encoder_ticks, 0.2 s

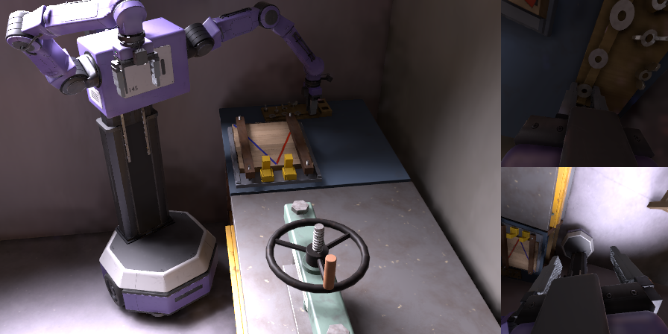R joints 152 31 54 83 3 -126 84, 470 -186 549, 0 0 -100, 0 -100 0, 94. L joints 152 74 -55 68 1 -42 -170, 171 744 32, 0 0 -100, -95 30 0, 28. Torso joints 735. Base. Camera 1719 -731 1197, -66 49 -57, 60 80 -1
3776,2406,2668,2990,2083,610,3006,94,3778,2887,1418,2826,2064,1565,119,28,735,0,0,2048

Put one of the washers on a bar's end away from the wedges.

3776,2407,2668,2991,2083,611,3005,94,3806,2842,1377,2868,2097,1565,105,0,735,0,0,2048
